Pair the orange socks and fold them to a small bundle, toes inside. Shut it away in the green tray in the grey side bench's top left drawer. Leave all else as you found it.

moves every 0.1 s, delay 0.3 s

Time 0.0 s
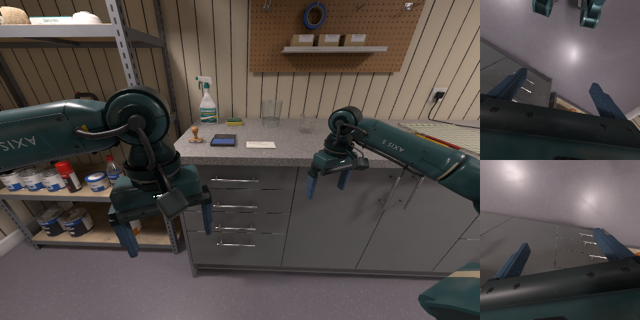C527 R562581358500600499406500465110e608546303 L468566303500600500406500465110e400521274 E479527

hold
E510502
E535507
E568514
E598521
E615524
E614524
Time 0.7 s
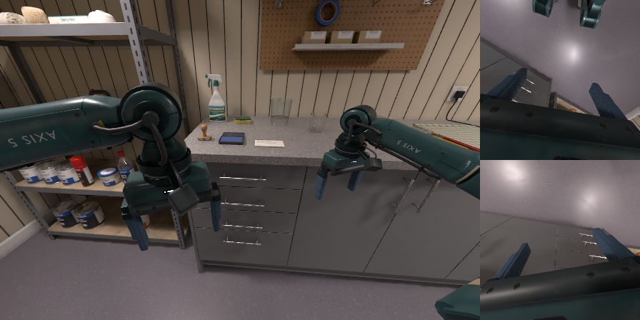C529 R577581349500600499403500476110e617545289 L478565307500600500403500477110e406521286 E486529

E596520
E563513
hold
hold
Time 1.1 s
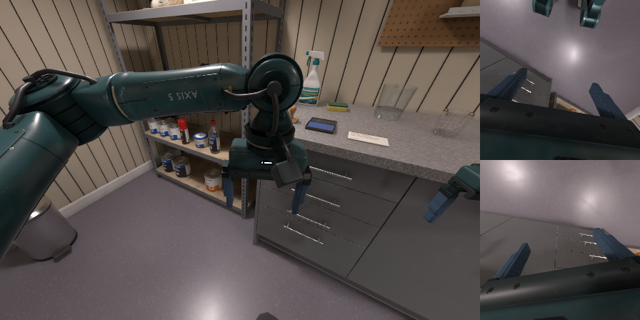C535 R627578294500600499404500528110e631543222 L519563307500600500404500528110e446518324 E516535

hold
hold
hold
hold
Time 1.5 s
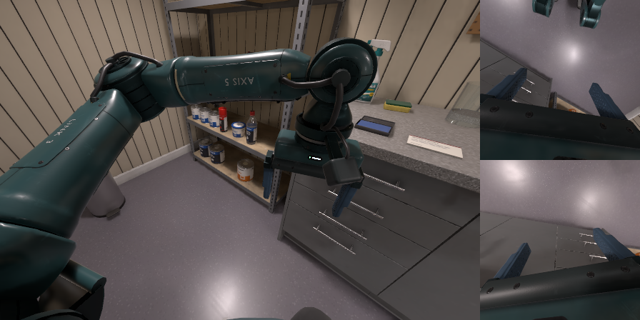C536 R631578285500600499406500535110e630543213 L525563305500600500406500535110e453518328 E520536

hold
B500500502
B500499507
B501498513
B501497519
B501497524
B501496530
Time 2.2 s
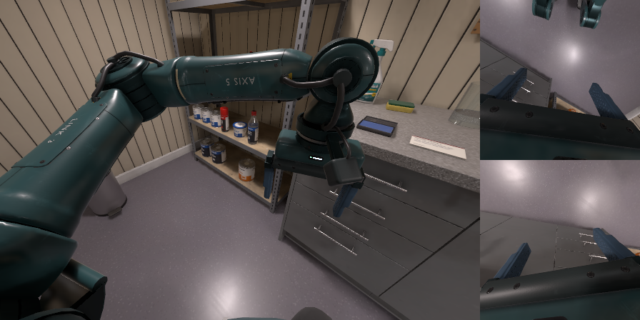C536 R631578285500600499406500535110e630543214 L525563305500600500406500535110e453518327 E520536

B501495536
B501495541
B502494545
B502493550
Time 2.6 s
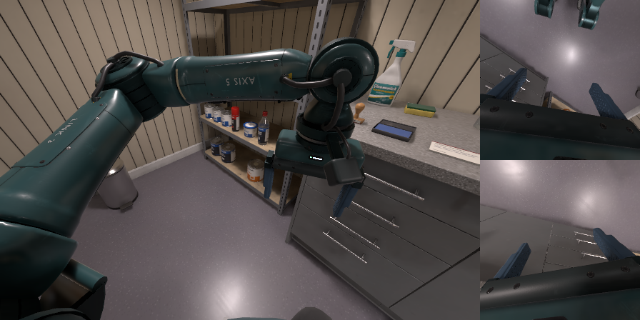C536 R631578285500600499406500535110e630543213 L525563305500600500406500535110e453518328 E520536

B503493555
B503493560
B503492564
B503491567
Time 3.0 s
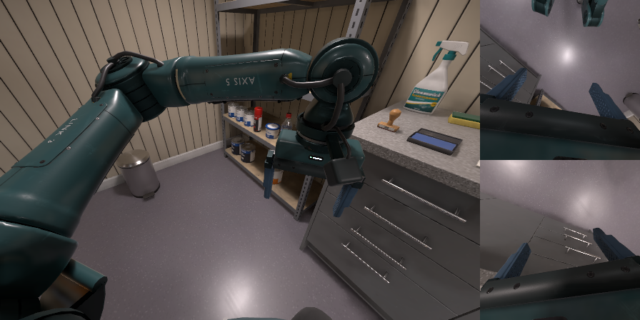C536 R631578285500600499406500535110e631543216 L525563305500600500406500535110e451518327 E520536

B503491571
B503490574
B503490577
B503490579
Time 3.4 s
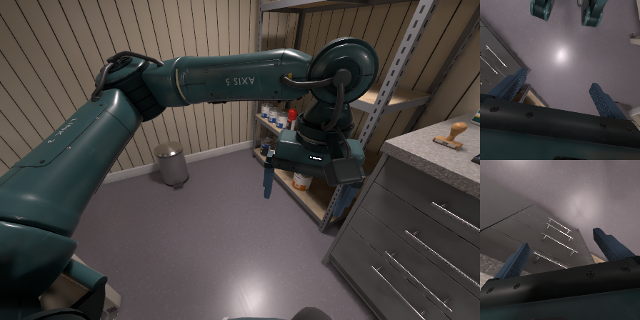C536 R631578285500600499406500535110e630543213 L525563305500600500406500535110e453518328 E520536

B504490581
B504489582
B504489584
B504489584
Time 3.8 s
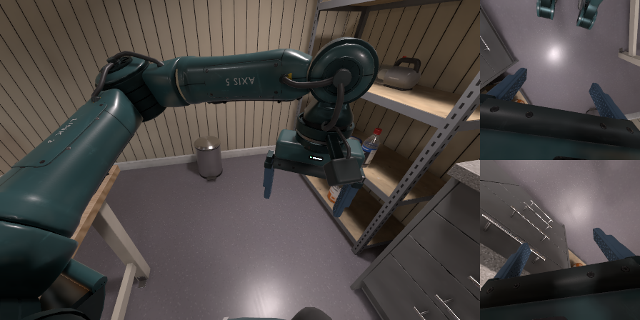C536 R631578285500600499406500535110e630543213 L525563305500600500406500535110e453518328 E520536

B504489585
B503489584
B503489584
B504489583
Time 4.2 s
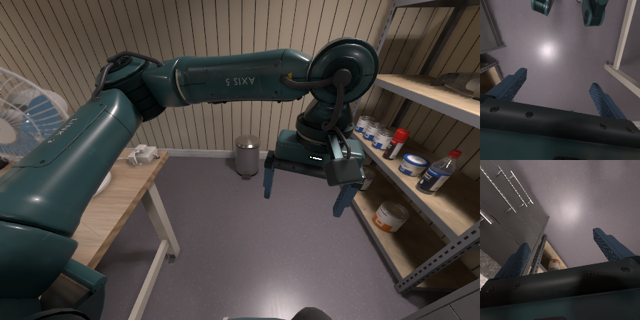C536 R631578285500600499406500535110e630543213 L525563305500600500406500535110e453518328 E520536

B504490582
B504490581
B504490578
B503490576
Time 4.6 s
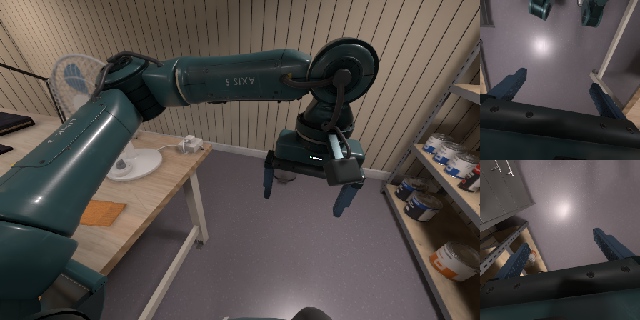C536 R631578285500600499406500535110e631543217 L525563305500600500406500535110e451518326 E520536

B503490573
B503491569
B503492567
B503492563
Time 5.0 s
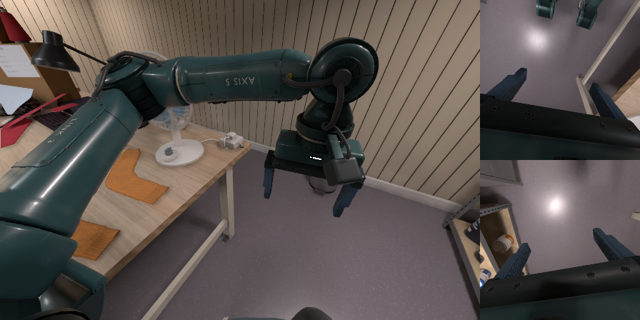C536 R631578285500600499406500535110e631543216 L525563305500600500406500535110e451518326 E520536

B502492558
B502493554
B502494550
B502494545
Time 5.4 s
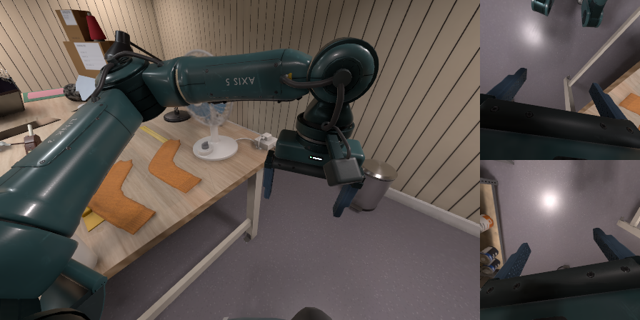C536 R631578285500600499406500535110e631543215 L525563305500600500406500535110e452518327 E520536

B502494540
B501495534
B501496529
B501497523
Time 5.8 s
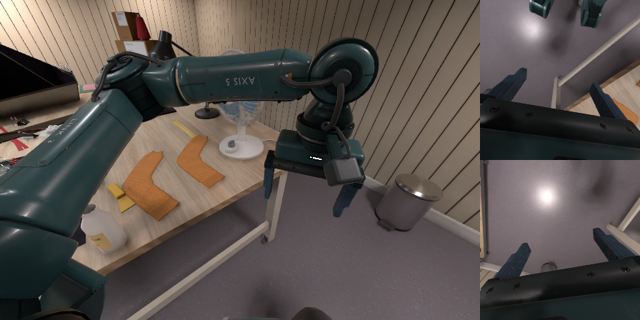C536 R631578285500600499406500535110e630543213 L525563305500600500406500535110e453518328 E520536

B501498518
B500499512
hold
hold
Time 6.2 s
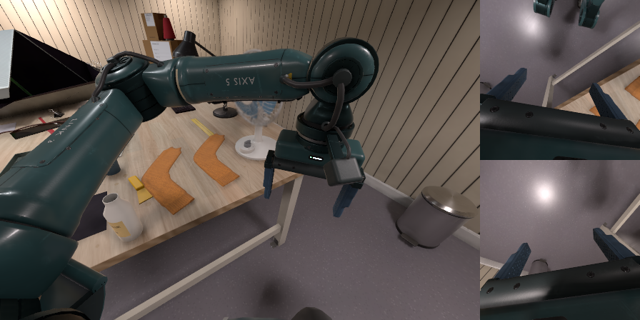C536 R631578284500600499406500535110e630543213 L525563305500600500406500535110e453518327 E520536

hold
hold
R496500500500499500460 L499500502500500500460
R477501503501495500460 L492502512500500500460
